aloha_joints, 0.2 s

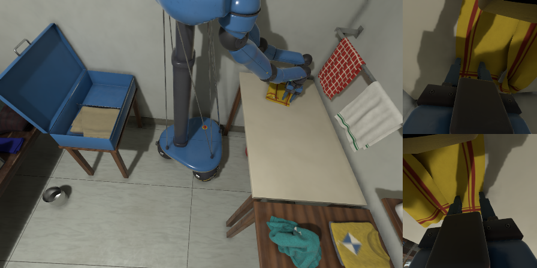R joints -27 43 41 0 -84 -44, 599 54 294, 0 0 -100, 95 -31 0, 42. L joints -3 38 51 0 -88 -105, 645 181 295, 0 0 -100, -95 31 0, 42. Torso joints 666. Base. Camera -56 -966 1215, 6 58 -81, 99 3 10
[-0.061, 0.656, 0.883, 0.001, -1.542, -1.829, 0.44, -0.478, 0.749, 0.708, -0.001, -1.460, -0.774, 0.45, 0.666, 0.000, 0.000, 0.000]

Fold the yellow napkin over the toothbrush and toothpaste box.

[-0.060, 0.664, 0.854, 0.001, -1.521, -1.829, 0.44, -0.479, 0.754, 0.687, 0.000, -1.445, -0.774, 0.45, 0.666, 0.000, 0.000, 0.000]
